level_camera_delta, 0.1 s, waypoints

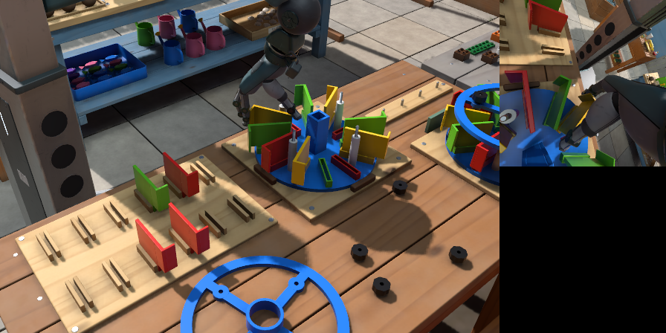R 42 612 900, 31 95 1, -92 29 28, 96, tips 15 -11 124, 21 99 126, 4 101 126. Base. Camera 680, 0 64 77, 100 0 0

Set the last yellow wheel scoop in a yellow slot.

R500499500500500500501t500501500i500502499m500500500 B500500500
